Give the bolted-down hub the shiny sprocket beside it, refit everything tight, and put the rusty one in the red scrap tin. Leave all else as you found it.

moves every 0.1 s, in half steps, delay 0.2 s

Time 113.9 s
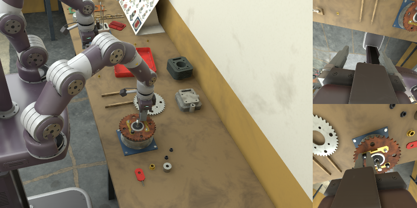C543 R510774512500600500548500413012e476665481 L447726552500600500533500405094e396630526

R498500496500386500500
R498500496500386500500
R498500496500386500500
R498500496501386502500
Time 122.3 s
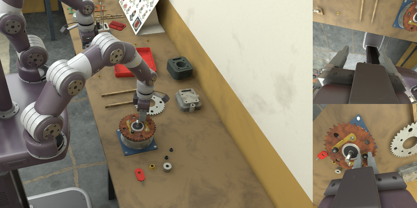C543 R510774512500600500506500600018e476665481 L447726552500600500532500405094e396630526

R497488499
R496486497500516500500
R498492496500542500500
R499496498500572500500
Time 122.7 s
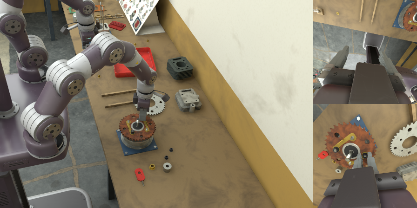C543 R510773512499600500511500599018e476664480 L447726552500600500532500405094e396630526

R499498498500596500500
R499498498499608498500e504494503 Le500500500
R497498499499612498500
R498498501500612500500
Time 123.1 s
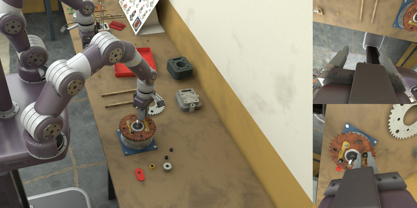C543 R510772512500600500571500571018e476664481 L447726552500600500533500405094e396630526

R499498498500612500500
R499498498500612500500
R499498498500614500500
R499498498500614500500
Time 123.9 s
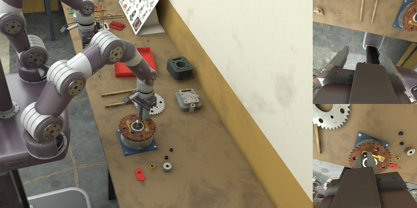C543 R510772512500600501560501420018e476663481 L447726552500600500533500405094e396630526

R498498496500612500500
R499498498500614500500
R497498499500614500500
R497498499500612500500
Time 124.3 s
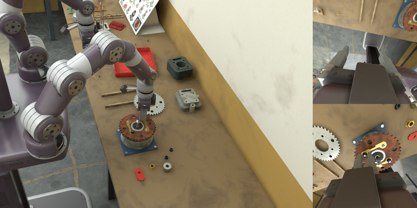C543 R510772512500600501478501402018e476663481 L447726552500600500533500405094e396630526

R499498498500612500500
R499498498500612500500
R498498496500612500500
R497498499499612498500
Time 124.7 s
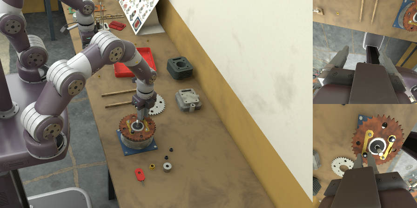C543 R510772512500600501407500462018e476664481 L447726552500600500533500405094e396630526

R497498499499614498500
R499498498500602500500
R499498498500582500500
R499502498500556500500
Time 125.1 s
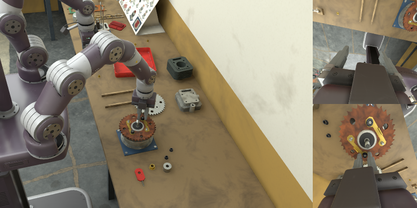C543 R510772512500600500406500533018e476664481 L447726552500600500533500405094e396630526

R498510496500524500500
R498510496
R497504499
hold
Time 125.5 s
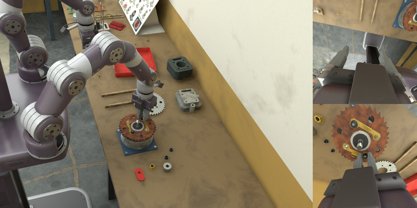C543 R510774512500600500417500555018e476665481 L447726552500600500533500405094e396630526

hold
R499498498
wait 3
R499498498
hold
hold
R498498496500502500482
hold
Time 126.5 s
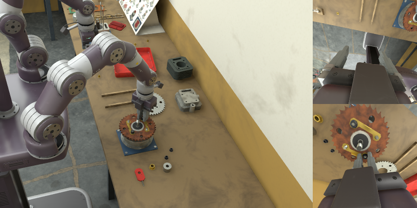C543 R510774512500600500416500555018e476665481 L447726552500600500533500405094e396630526

hold
hold
R501498497500484500500
R501498497500458500500
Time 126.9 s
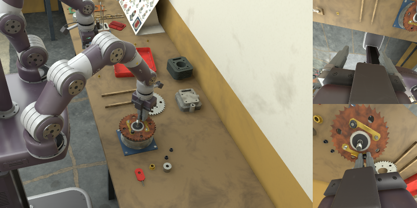C543 R510774512500600500417500556012e476665481 L447726552500600500533500405094e396630526

R501498497502428499500
R501498497502402499500
R501498497500388500500
R501498497500382500500
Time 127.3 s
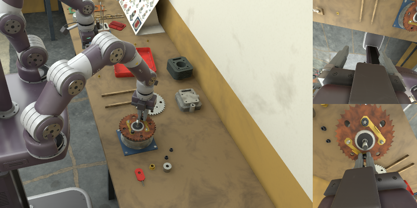C543 R510774512500600500400500498012e476665481 L447726552500600500533500405094e396630526

R498496496500382500500
R498496496500382500500
R498496496500382500500
R498496496500384500500
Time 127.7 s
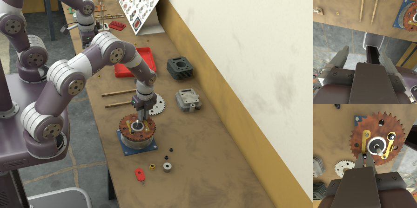C543 R510774512500600500431500428012e476665481 L447726552500600500533500405094e396630526

R498496496501382502500
R498496496501382502500
R498496496500384500500
R498496496500384500500
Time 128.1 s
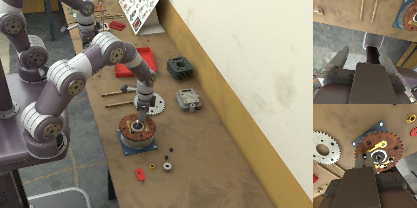C543 R510774512500600501513501401012e476665481 L447726552500600500533500405094e396630526

R498494496500382500500
R498494496500384500500
R498494496500384500500
R500494496500384500500
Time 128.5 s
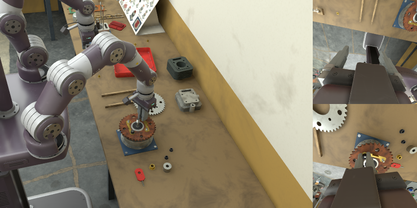C543 R510774512500600500585500447012e476665481 L447726552500600500533500405094e396630526

R500494496500384500500
R500494496500382500500
R500494496500382500500
R500494496500384500500
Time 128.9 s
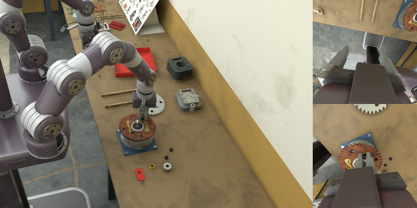C543 R510774512500600500594500533012e476665481 L447726553500600500533500405094e396630526

R500494496500398500500
R500494496500420500500
R500494496500448500500
R500498496500478500500
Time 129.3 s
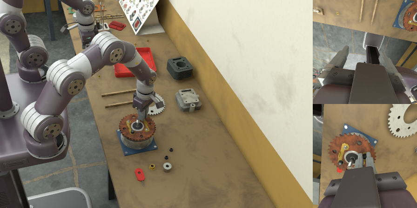C543 R510773512500600500542500591012e476665481 L447726552500600500532500405094e396630526

R498498496
hold
hold
R498480496
R499458494
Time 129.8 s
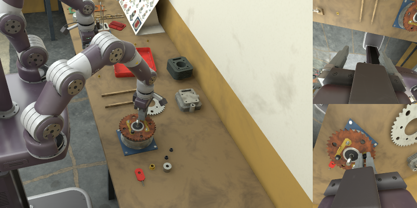C543 R510773512500600500537500593012e476664481 L447726552500600500533500405094e396630526

R503434480500508500500
R508426462500520500500
R519448427500540500500
R529478393498556501500
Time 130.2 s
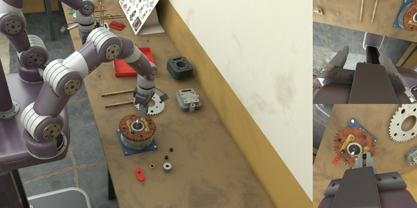C543 R511761508500600501543499590012e473656475 L447726552500600500532500405094e396630526

R532494378498564501500
R533500375498566501500
R531500376498566501500
R530502377497568499500
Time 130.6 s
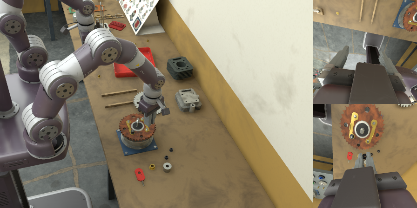C543 R518758484500600501578500562012e475651461 L447726552500600500533500405094e396630526

R530516382497572499500
R529538393497576499500
R519574427497578499500e553540471 Le498500501
R509606464497576499500
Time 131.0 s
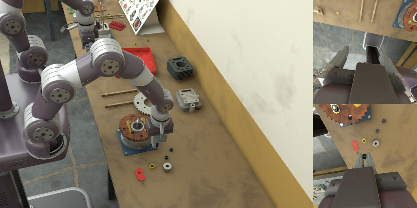C543 R526764457500600501600500506012e481653449 L447726552500600500533500405094e396630526

R503622487497570499500
R499618498499564498500
R497592499499550498500
R497564499501532497500
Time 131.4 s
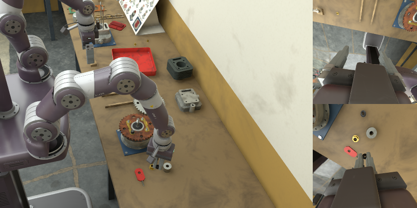C543 R527790454499600500590501457012e494669449 L447726552500600500532500405094e396630526

R496542500502516499500
R496526502
R498510501
R500502500499500498510
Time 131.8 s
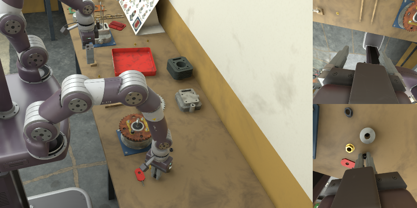C543 R527798454499600501585501447012e498678449 L447726552500600500532500405094e396630526

hold
hold
R497498499
hold
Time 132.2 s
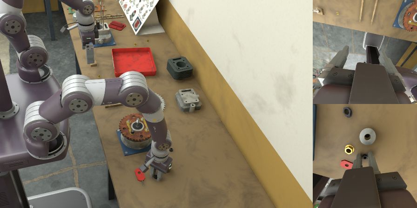C543 R527798454500600500585500447022e498678449 L447726552500600500533500405094e396630526

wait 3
R498498501
hold
R498498501
hold
hold
R497474499
R497444499
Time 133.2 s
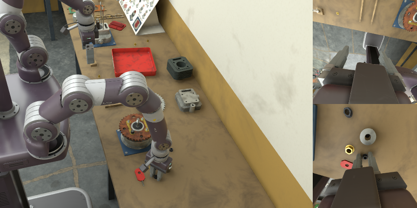C543 R527798454500600500585500447022e498678449 L447726552500600500533500405094e396630526

R497416499
R496398502500502500500
R490394512501514502500
R480404523501532502496
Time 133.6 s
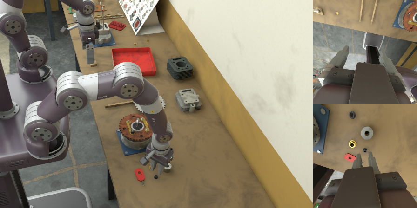C543 R526779454501600500584500446022e491664448 L447726552500600500533500405094e396630526

R467438546498562501500
R451474567499588503500
R446492579501600502500
R444498580501604502500
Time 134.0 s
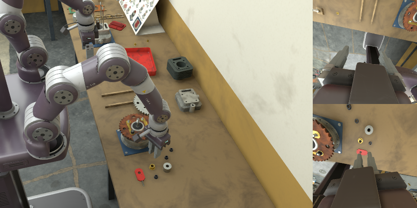C543 R520768464500600500554500416018e481654453 L447726552500600500533500405094e396630526

R443500578501604502500
R445498577503602501500
R447500576502600499500
R449504568501590502500
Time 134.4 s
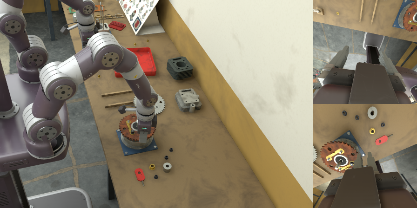C543 R508767481501600500480500402018e475652463 L447726552500600500532500405094e396630526

R464512548501564502500
R480522526503538501500
R490516512
R497504504502504499500
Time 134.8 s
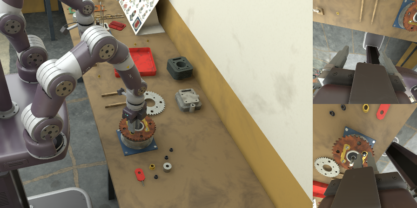C543 R500770492500600500435500424018e472654470 L447726552500600500532500405094e396630526

hold
R499498498500500500500
hold
hold
R499508498
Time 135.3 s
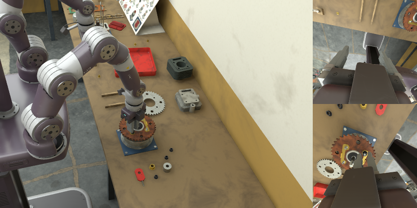C543 R500771493500600501434501425018e472654470 L447726552500600500533500405094e396630526

R499518498
R499518498
R499514498
R499508498
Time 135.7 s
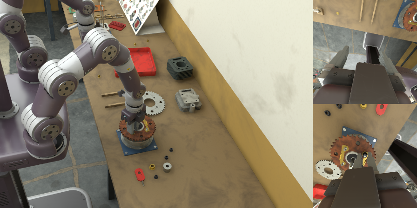C543 R500774492500600501434501425018e473656471 L447726552500600500533500405094e396630526

R497502499
hold
hold
R499498498500500500482
hold
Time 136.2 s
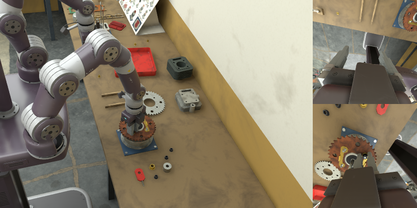C543 R500775493500600501434501425018e473657472 L447726552500600500533500405094e396630526

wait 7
R501498497
hold
hold
R501498497500482500500
R501498497500462500500
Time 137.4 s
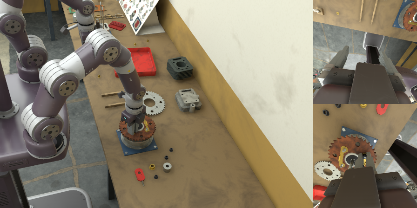C543 R500775493500600501434501425012e474657472 L447726552500600500533500405094e396630526

R501498497500440500500
R501498497500422500500
R500498496502404499500
R500498496502390499500
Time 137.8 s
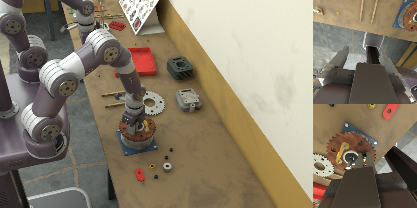C543 R500775493500600501463501407012e474657472 L447726552500600500533500405094e396630526

R500498496499386498500
R500498496499386498500
R500498496499384498500
R500498496499384498500
